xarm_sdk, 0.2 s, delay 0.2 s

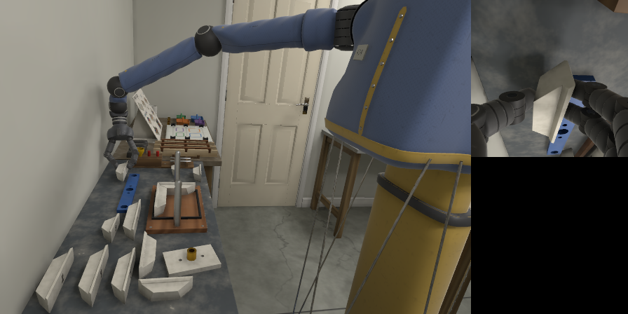R 856 -562 51, -11 45 -89, -99 -2 11, 28, tips 0 -25 176, 15 25 178, -15 25 178. Camera 671 725 551, -22 -92 -33, -97 20 9
arm.set_servo_cartesian([856.0, -562.1, 50.8, 173.0, 26.6, -91.8])
arm.set_gripper_position(155)
arm.move_thumb(0.0, -25.3, 175.8)
arm.move_index(15.2, 24.8, 177.7)
arm.move_middle(-15.2, 25.0, 177.9)

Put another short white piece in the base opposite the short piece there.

arm.set_servo_cartesian([824.2, -517.7, 82.2, 173.0, 26.9, -104.6])
arm.set_gripper_position(71)
arm.move_thumb(0.0, 0.2, 165.4)
arm.move_index(15.2, 4.9, 170.8)
arm.move_middle(-15.2, 4.1, 169.8)
